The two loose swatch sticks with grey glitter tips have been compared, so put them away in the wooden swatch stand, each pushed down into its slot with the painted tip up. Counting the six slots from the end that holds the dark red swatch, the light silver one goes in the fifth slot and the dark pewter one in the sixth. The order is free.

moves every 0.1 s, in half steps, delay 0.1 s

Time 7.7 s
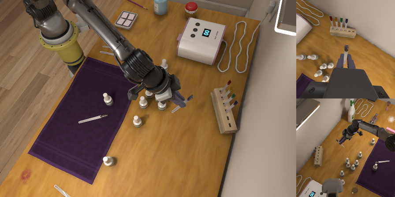C564 R524648317552585504512497401010e440573362

R612516500505500466500
R610524500507500467500
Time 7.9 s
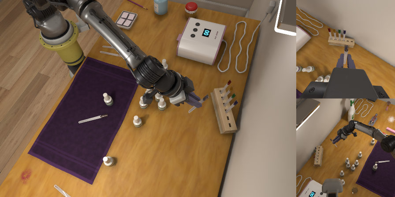C564 R536650317562578506512498401010e445580360

R606534501507502467500
R600540500506502469500
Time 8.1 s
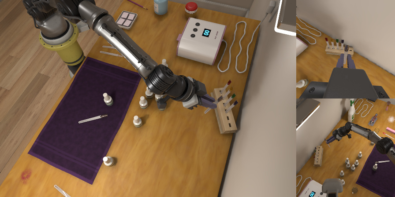C564 R548653317571570508512499401010e450590358

R582542498505502473500
R559542500502502478500
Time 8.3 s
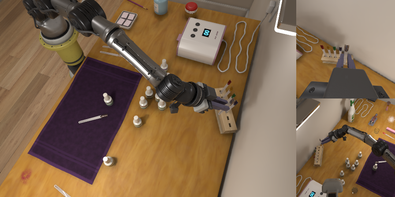C564 R557657317578562509511500401010e454601356

R535534499500502488500
R516524499501502494500
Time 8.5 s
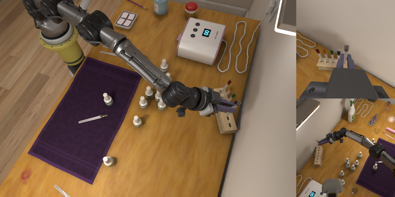C564 R562661317581558508510499401010e456607356

R506512499
hold
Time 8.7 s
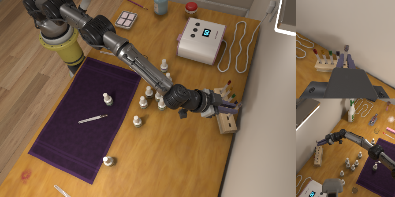C564 R562663316582556508510500400010e456609356

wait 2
R500502500
R502508500
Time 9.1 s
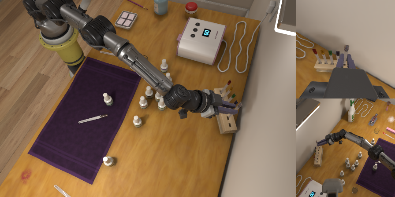C564 R562663317582557508510500400010e456609356

R502512500
R502512502
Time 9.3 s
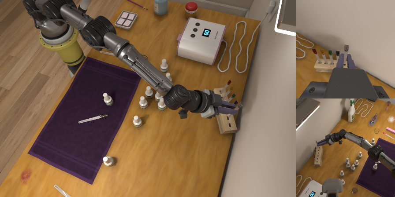C564 R563664317582557508510500400010e456610356

R500510502
R500510500
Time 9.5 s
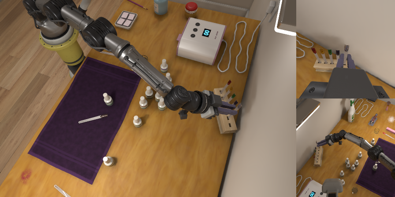C564 R563665317582557508510500400010e456610356

R500512500
R500512500
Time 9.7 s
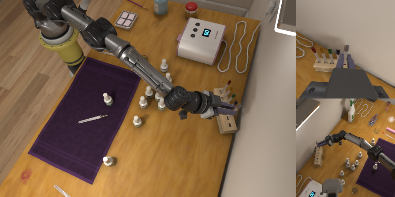C564 R563666317582557508510500400010e457611356

R500510500
R500512500
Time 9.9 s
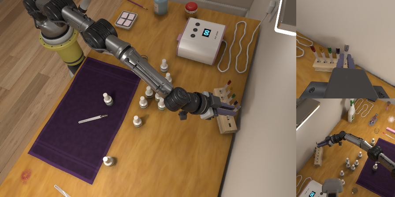C564 R563668317582557508510500400010e457612356

R500512500
R500512500
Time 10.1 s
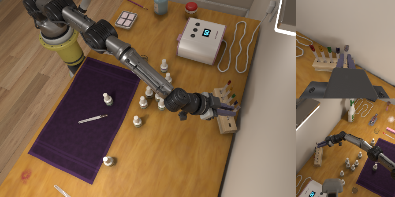C564 R563669317582557508510500400010e457613356

R498512500
R498512500
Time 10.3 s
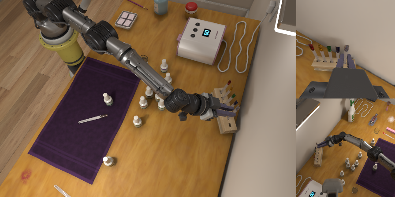C564 R563670317582557508510500400010e457614356

R500510498
R500512500
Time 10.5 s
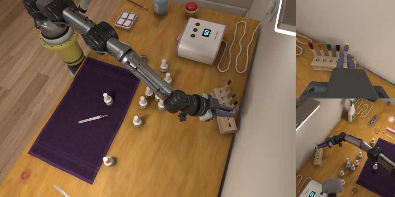C564 R563671317582557508510500400010e457615355

R500512500
R500510500
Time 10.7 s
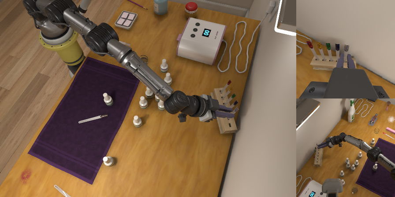C564 R562673317582557508510500400010e457616355

R500510500
hold
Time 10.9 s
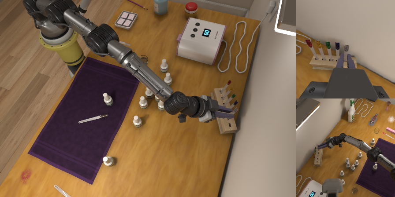C564 R563674317582557508510500400010e457616355

hold
R498502500500500502510
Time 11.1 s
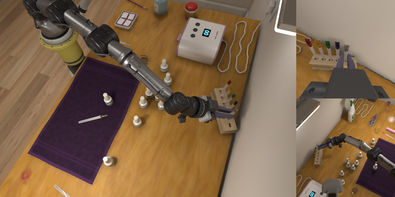C564 R563674317582556508510500400010e457616355

R496500499500500502508
R488494498
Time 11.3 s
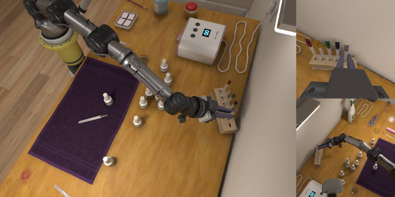C564 R562674317582557508510500400018e457616355

R477484493500500502500
R451478490498498510500
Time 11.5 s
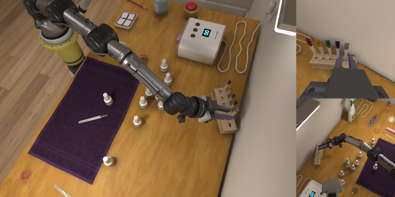C564 R561673316582557508510500400018e456613355

R425474487496496518500
R406476491497494526500
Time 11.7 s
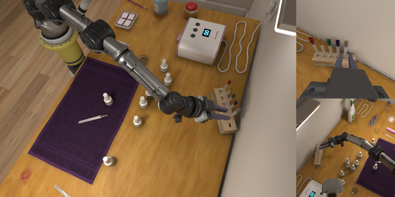C564 R554671315579561508511499401018e452604355

R393482497496494532500
R390482500493492533500
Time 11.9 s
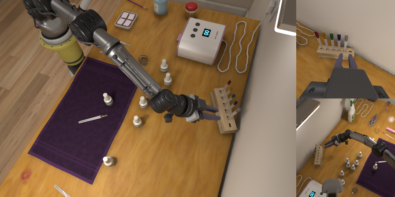C564 R544668314572569509513499401018e448594355

R387480502493492535500
R387484506495494538500
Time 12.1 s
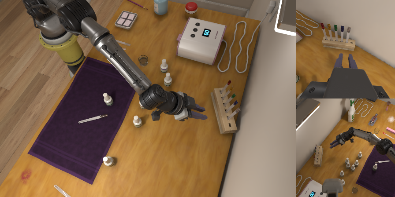C564 R531666314563577509516498401018e443586356

R387484506495496538500
R386486508493496537500
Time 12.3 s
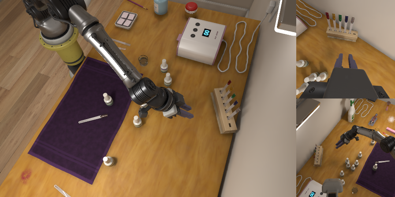C564 R519664315552585508518498402018e439578358

R386488508493498537500
R388492508493498537500
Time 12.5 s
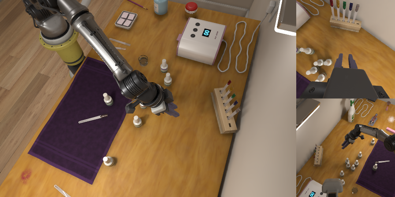C564 R507663316540591506519498402018e435572361

R389496506491500537500
R391502507490500539500
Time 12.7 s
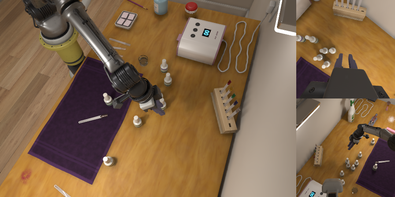C564 R495662317527596503520498402018e432567363

R393506507492500539500
R394510508493500537500
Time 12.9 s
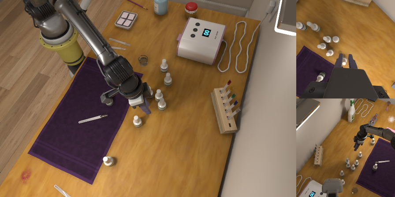C564 R483662318514599500520497402018e430564365

R397514506491500537500
R401522505491500537500
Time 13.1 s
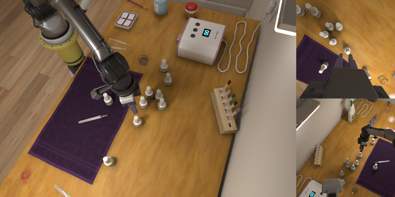C564 R471663319500600497521497402018e428562367

R403528505493500537500
R405532504493500537500
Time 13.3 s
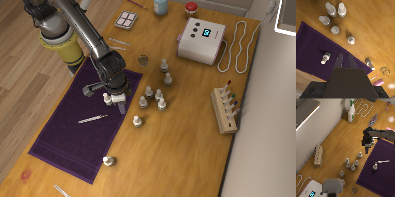C564 R460666320487599494521497402018e428562367

R408540502493498537500
R412550503493496537500
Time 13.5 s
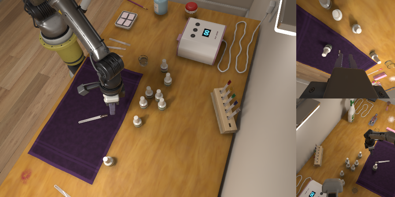C564 R450670320473596491522497402018e429564367

R417558506495496536500
R436558506496496528500
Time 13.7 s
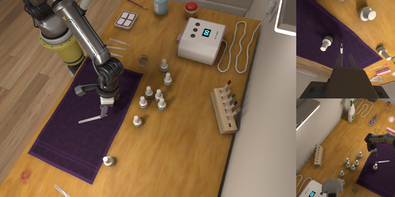C564 R440676321460591489524498403018e431568365

R454552505498496520500e522532480
R475538503
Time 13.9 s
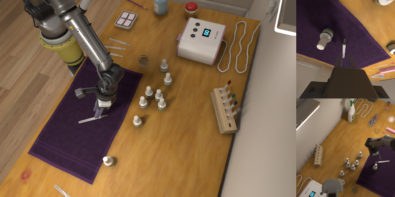C564 R434682321452587487525500403018e433572363

R489526502499498504500
R498512500
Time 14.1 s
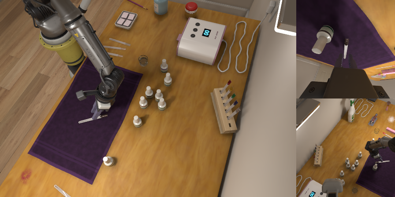C564 R432686322450585487526500403018e434574361

hold
hold
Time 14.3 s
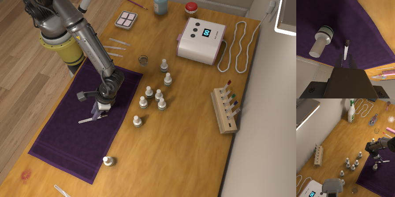C564 R432687322449585486526500404018e434574361

R500500500
R500502500
R500504500
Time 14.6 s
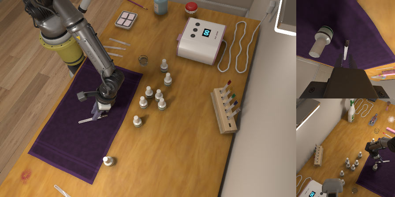C564 R432687322449585486526500404018e434574361

R500508500
R500514500
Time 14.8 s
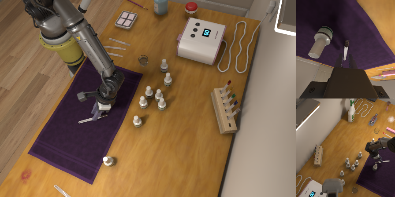C564 R432687322449585486526500404018e434575361

R500518502500502500500
R500518502
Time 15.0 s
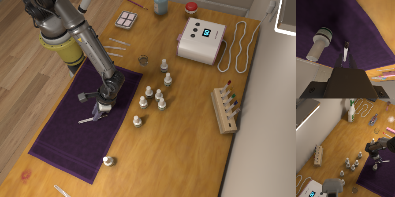C564 R432689322449585487526500403018e435576360

R500514500
R498508500
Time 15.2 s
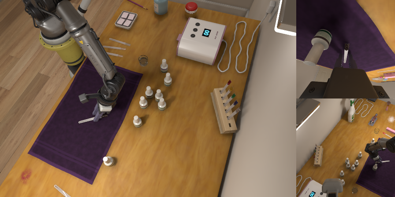C564 R432691322449585487525500403018e435577360

R498504500
R500502500
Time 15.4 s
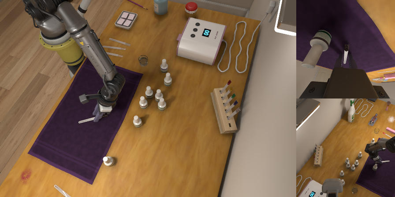C564 R431692322449585487525500403018e435577360

hold
R500502500500500500491
hold
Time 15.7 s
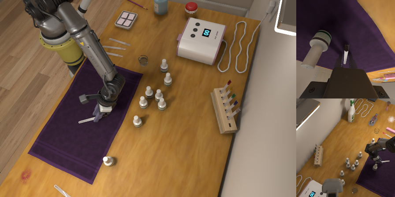C564 R431692322449585487525500403018e435578360

hold
R500500500500500500496
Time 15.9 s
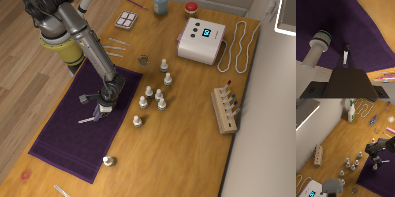C564 R431692322449585487525500403011e435578360

hold
hold
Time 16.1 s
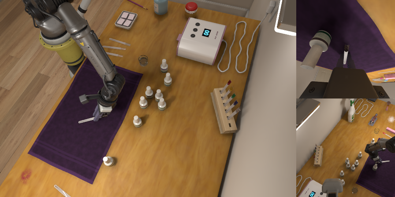C564 R431692322449585487525500403010e435578360

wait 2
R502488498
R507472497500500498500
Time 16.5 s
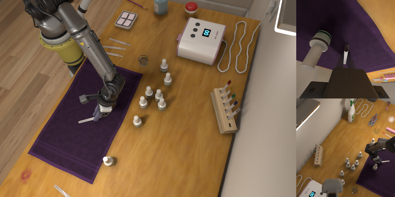C564 R432691322449585487525500403010e435577360

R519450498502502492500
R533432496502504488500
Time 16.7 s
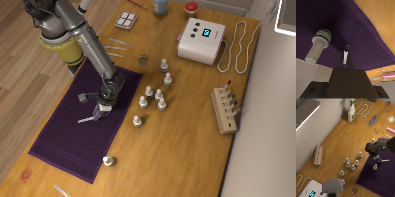C564 R433686321451587487525500403010e434573361

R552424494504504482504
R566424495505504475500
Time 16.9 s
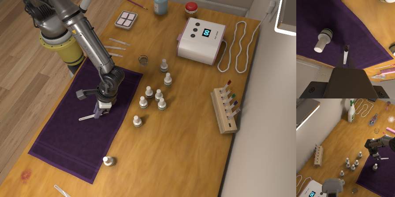C564 R439678321457590489523499403011e432568364

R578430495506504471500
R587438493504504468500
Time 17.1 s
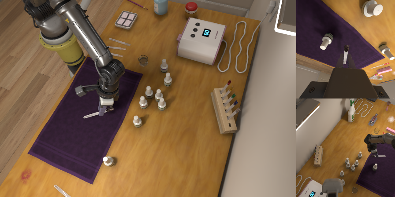C564 R447670320467594491522498402011e430564366

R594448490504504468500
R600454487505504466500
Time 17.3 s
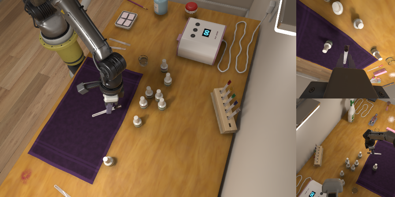C564 R457664319478597493520497402011e429562367

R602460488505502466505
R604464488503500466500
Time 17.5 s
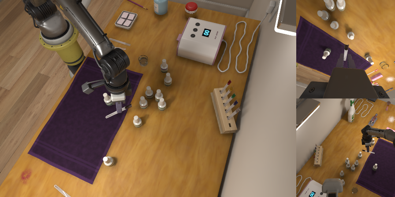C564 R469659317491599495519497402007e430562367

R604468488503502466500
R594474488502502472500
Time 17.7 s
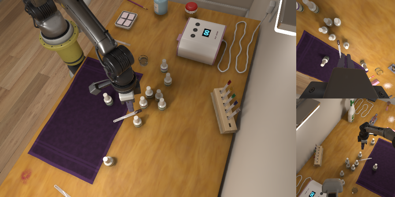C564 R480655316503600496518495402006e431563366

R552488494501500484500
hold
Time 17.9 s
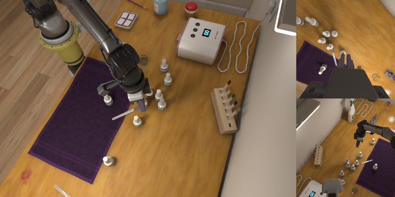C564 R487654315510599496517494402006e433564366

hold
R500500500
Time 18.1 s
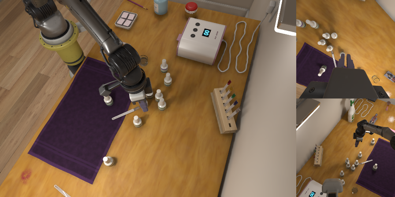C564 R487654315510599496517494402006e433564366

hold
R500502502500500502514
R493506505499498504500
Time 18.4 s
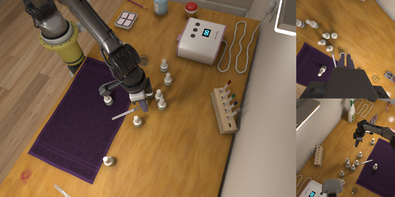C564 R487654315510599496517494402010e433564366

R484514509498494510500
R473526515496492518500
